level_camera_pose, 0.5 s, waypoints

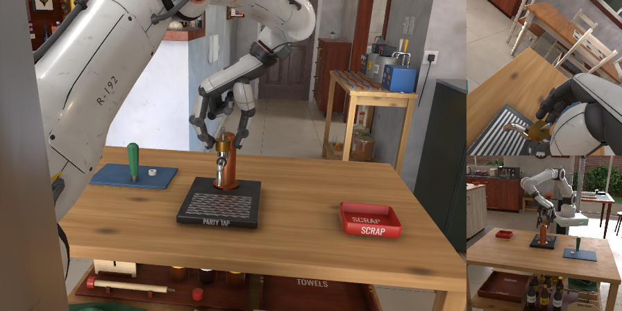R -15 268 840, 1 100 0, -100 1 6, 40, tips 22 35 177, 34 97 178, 8 96 177, -14 59 85, -31 56 77. Camera 443, 1 34 94, 100 -3 0
R496567460501600500400501506040t500500500i500500500m500500500r500500500l500500500

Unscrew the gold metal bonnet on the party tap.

R496567460500600500424501565040i500500501m500501500r500499509l501500506
